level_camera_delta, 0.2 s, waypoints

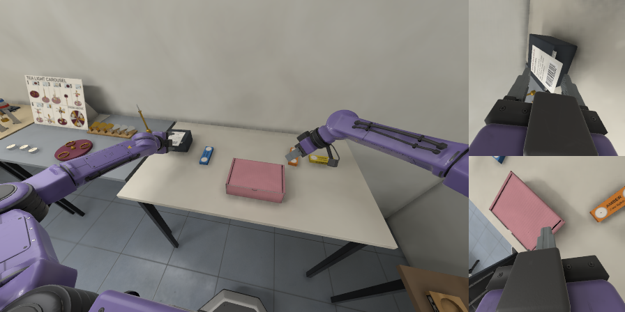R 218 441 451, -46 86 24, 73 20 65, 0. L -318 505 630, 8 57 82, -6 82 -57, 64. Base. Head 11 44. Camera 599, 0 69 72, 100 0 0

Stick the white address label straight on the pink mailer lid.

R500499500501500500500 L500500500500499500460 B500500500
